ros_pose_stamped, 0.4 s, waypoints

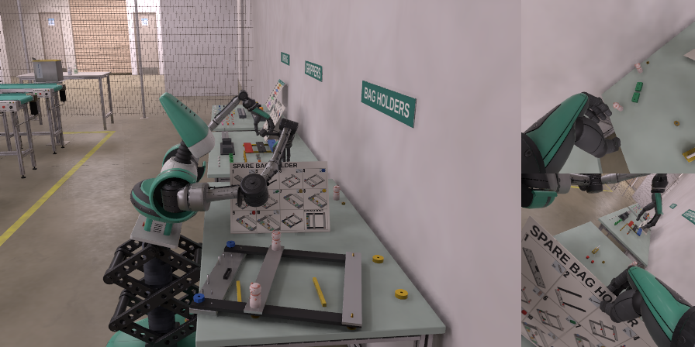R 502 55 259, 1 -1 -100, -13 99 -1, 0, tips 15 37 124, 20 52 125, 4 51 124, -12 49 122, -28 51 109. L 478 516 307, -1 1 -100, -100 0 1, 44, tips 15 -18 125, 21 -76 125, 4 -76 125, -13 -77 121, -28 -78 110. Base. Camera 272 -1842 821, 8 95 -30, 100 -8 0
right_pose: {position: {x: 0.5018, y: 0.0546, z: 0.2593}, orientation: {x: -0.065, y: 0.998, z: -0.004, w: 0.004}}
right_gripper: {position: 0.0000}
right_thumb: {thumb_x: 0.0152, thumb_y: 0.0370, thumb_z: 0.1239}
right_index: {index_x: 0.0205, index_y: 0.0521, index_z: 0.1251}
right_middle: {middle_x: 0.0042, middle_y: 0.0510, middle_z: 0.1240}
right_ring: {ring_x: -0.0123, ring_y: 0.0491, ring_z: 0.1223}
right_little: {little_x: -0.0277, little_y: 0.0512, little_z: 0.1094}
left_pose: {position: {x: 0.4777, y: 0.5165, z: 0.3072}, orientation: {x: -0.706, y: 0.708, z: 0.005, w: 0.001}}
left_gripper: {position: 0.0437}
left_thumb: {thumb_x: 0.0154, thumb_y: -0.0176, thumb_z: 0.1246}
left_index: {index_x: 0.0206, index_y: -0.0763, index_z: 0.1254}
left_middle: {middle_x: 0.0037, middle_y: -0.0763, middle_z: 0.1255}
left_ring: {ring_x: -0.0127, ring_y: -0.0766, ring_z: 0.1214}
left_little: {little_x: -0.0280, little_y: -0.0784, little_z: 0.1096}
base: {forward: 0.0000, left: 0.0000, turn_left: 0.000}

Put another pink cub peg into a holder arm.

right_pose: {position: {x: 0.4999, y: 0.0039, z: 0.2771}, orientation: {x: -0.065, y: 0.998, z: 0.003, w: -0.001}}
right_thumb: {thumb_x: 0.0175, thumb_y: 0.0601, thumb_z: 0.1148}
right_index: {index_x: 0.0199, index_y: 0.0370, index_z: 0.1193}
right_middle: {middle_x: 0.0041, middle_y: 0.0463, middle_z: 0.1214}
right_ring: {ring_x: -0.0113, ring_y: 0.0441, ring_z: 0.1204}
right_little: {little_x: -0.0271, little_y: 0.0505, little_z: 0.1095}
left_pose: {position: {x: 0.4777, y: 0.5166, z: 0.3075}, orientation: {x: -0.706, y: 0.708, z: 0.005, w: 0.001}}
left_gripper: {position: 0.0434}
left_thumb: {thumb_x: 0.0150, thumb_y: -0.0170, thumb_z: 0.1246}
left_index: {index_x: 0.0206, index_y: -0.0771, index_z: 0.1248}
left_middle: {middle_x: 0.0034, middle_y: -0.0756, middle_z: 0.1251}
left_ring: {ring_x: -0.0129, ring_y: -0.0762, ring_z: 0.1214}
left_little: {little_x: -0.0279, little_y: -0.0785, little_z: 0.1096}
